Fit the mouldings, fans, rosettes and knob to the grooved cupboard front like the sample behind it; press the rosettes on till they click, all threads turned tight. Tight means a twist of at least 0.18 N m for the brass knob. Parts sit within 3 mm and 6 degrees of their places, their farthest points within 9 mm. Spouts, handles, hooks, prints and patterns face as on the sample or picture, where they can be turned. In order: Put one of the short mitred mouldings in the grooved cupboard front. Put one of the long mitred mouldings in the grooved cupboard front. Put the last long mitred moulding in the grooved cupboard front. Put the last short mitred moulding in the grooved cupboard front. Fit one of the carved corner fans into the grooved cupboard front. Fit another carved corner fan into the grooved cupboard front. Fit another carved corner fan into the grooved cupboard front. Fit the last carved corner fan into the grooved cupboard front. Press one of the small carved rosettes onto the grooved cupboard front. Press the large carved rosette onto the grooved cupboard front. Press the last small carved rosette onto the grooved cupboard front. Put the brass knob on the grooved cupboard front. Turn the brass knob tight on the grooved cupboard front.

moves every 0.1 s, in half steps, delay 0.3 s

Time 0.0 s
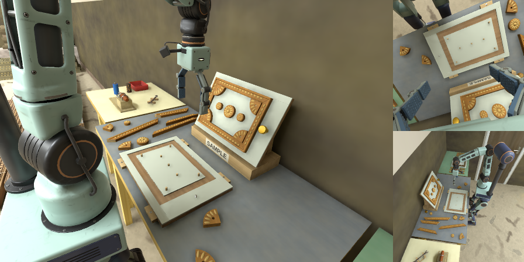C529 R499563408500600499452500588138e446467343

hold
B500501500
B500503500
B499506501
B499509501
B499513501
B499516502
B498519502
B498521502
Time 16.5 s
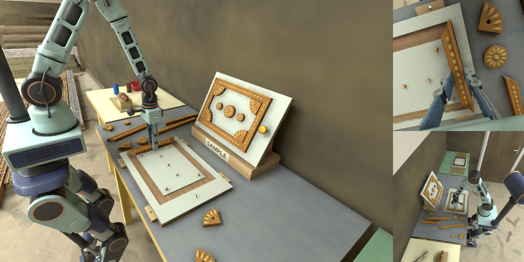C529 R454631453500600499444501583028e419480441

hold
R500504500502500501500
R500506500
R500514500
R498520499
R498522499
R498520499499502502500
hold
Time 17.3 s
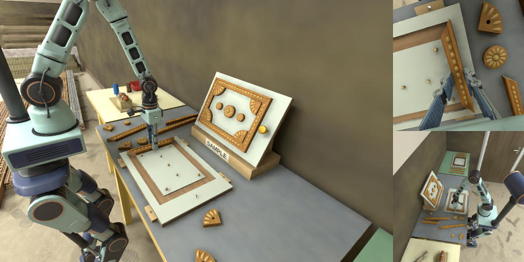C529 R454631453500600500444500583028e420481441

hold
R498514499
R500506500
hold
R500504500
hold
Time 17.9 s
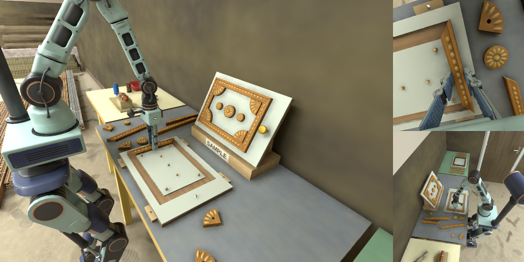C529 R454632453500600500444500583028e421481441

hold
R500500500500500500500
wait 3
R500500500500500500519
hold
hold
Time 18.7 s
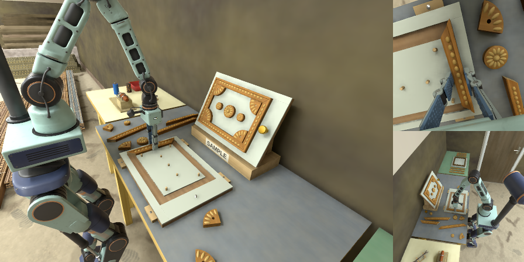C529 R454632453500600500444500583028e420481441

hold
hold
hold
R500494500
R500480500
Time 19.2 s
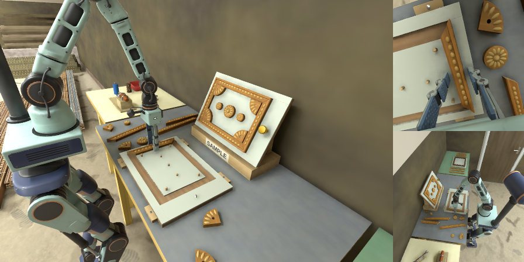C529 R454632453500600500444500583047e420481441

R502464510499500502500
R510456533
R522460560500496500500
R531474584500494500500
R535488599500494500500
R537498604500494500500
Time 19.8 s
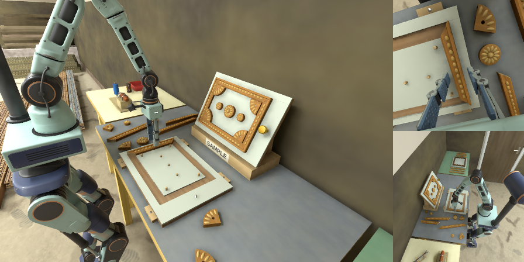C529 R455626455499600500444500583047e415478440

R537502606500492500500
R538502606500492500500
R539502605501492498500
R539504605503494499500
R537506599503494499500
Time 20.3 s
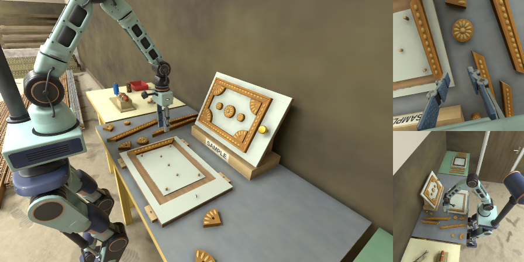C529 R465621482499600499439500579047e418483452

R530508581501494498500
R521510557501496498500
R512512533503496499500
R507514514
hold
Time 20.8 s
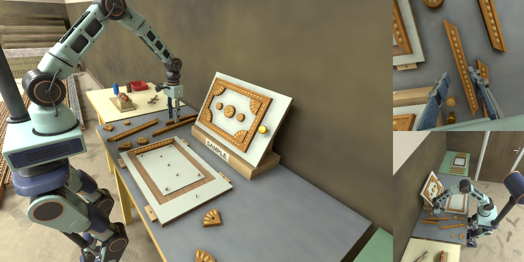C529 R474623509499600499434500575047e424495466

hold
hold
R502518501
R502534501
R502542501
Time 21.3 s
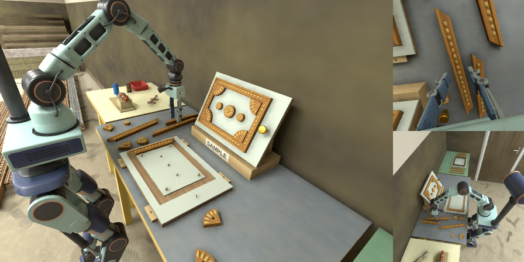C529 R476625513500600500433500574047e425499468

R502538501
R500528500
R500516500
hold
hold
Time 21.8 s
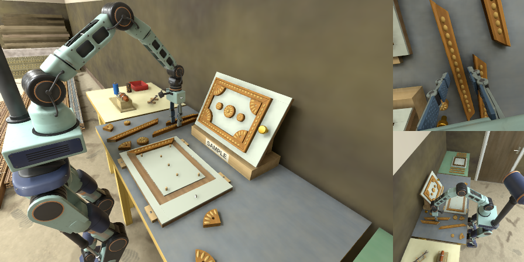C529 R476632514500600500433500574047e428503470

hold
R500500500500500500471
hold
hold
hold
hold
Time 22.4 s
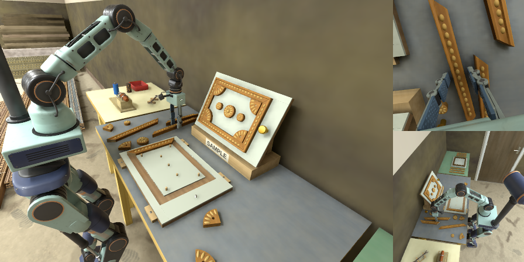C529 R476635514500600500433500574046e429504471

hold
hold
hold
R500490500
R498470499
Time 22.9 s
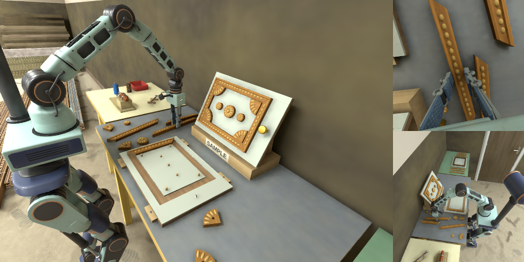C529 R476635514500600500433500574028e429504471

R492446494500506500500
R478428486500514500500
R451432472500526500500
R420454454500538500500
R401478437499546502500
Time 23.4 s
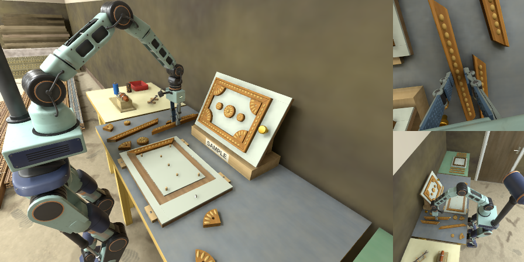C529 R476631513500600500433500575028e426500469

R401492428499548502500
R416498413499548502500
R436500398499548502500
R461500385498546504500
R485500380497546503500
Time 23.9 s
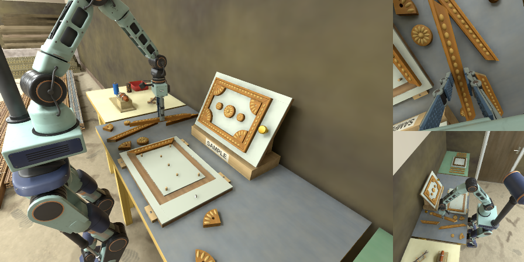C529 R455618499501600501465500594028e409483460

R502500376497548501500
R512500374499548502500
R516500374499548502500
R515500376497546501500
R515500376497546501500
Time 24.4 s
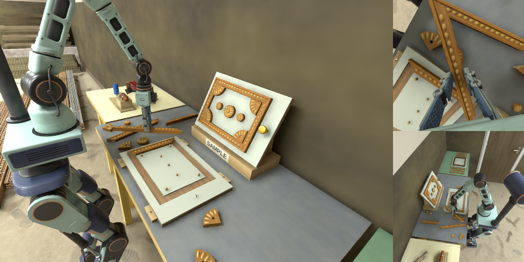C529 R446618468500600500510500600028e402474446

R516500374497548501500
R518502375498548499500
R516504374498546499500
R512510387497544501500
R512516409497538501500
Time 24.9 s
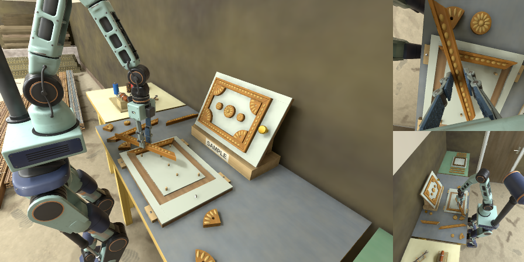C529 R450618434499600501553500585028e405472435

R509520440498528499500
R506522472498518499500
R501518492498510499500
hold
R499500502500502500500
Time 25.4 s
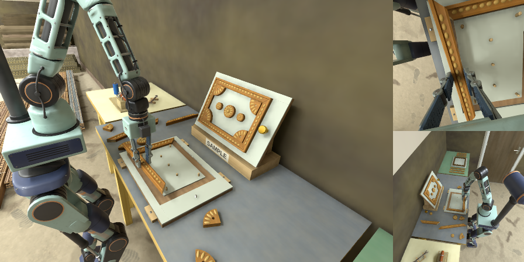C529 R453622407499600501580500559028e414475427

hold
hold
hold
R500504500
R502508501498498499500
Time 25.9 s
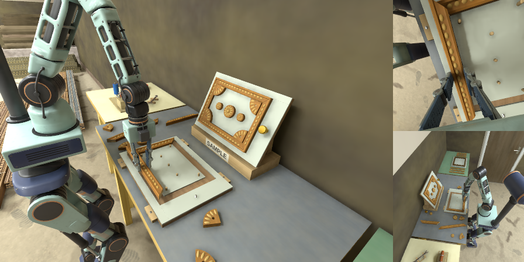C529 R454624406499600500583501555028e417477427

R502516501
R499522502500500500500
R498522499
R501516498
R500510500
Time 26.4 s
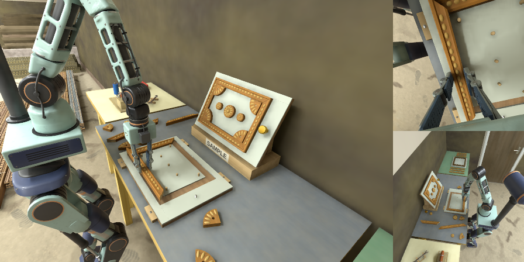C529 R454627407499600499583501556028e419478427

R500506500
hold
R500502500
hold
hold
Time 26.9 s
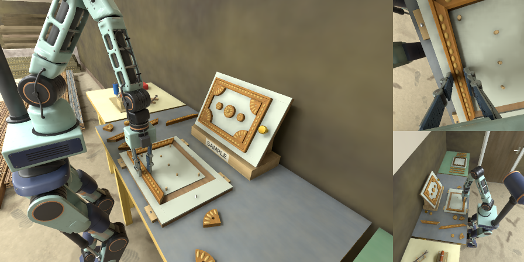C529 R454630407499600500583501556028e423480426

R500504500
R500506500
R500514500
R500520500
R498522499
R498520499
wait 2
R498512499
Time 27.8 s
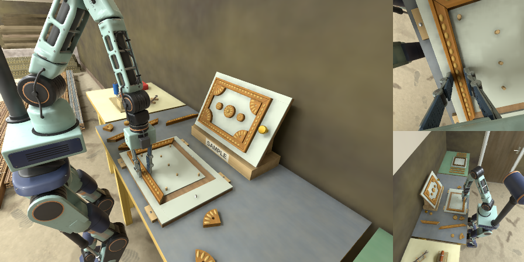C529 R454631407500600499583501556028e424480425

R500506500
R500504500
hold
hold
R500500500500500500500
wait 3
R500500500500500500519
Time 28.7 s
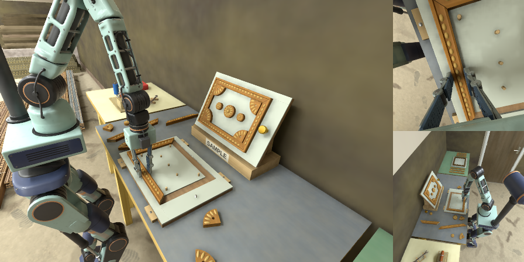C529 R454631407500600499583501556028e423480425

hold
hold
hold
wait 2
R500494500
R500476500
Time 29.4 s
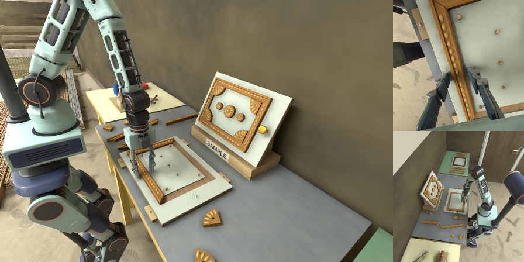C529 R454631407500600499583501556047e423480425

R496462514499494502500
R489458541499482502500
R482462571500466500500
R475478596500450500500
R471492612500440500500
R470500618500436500500
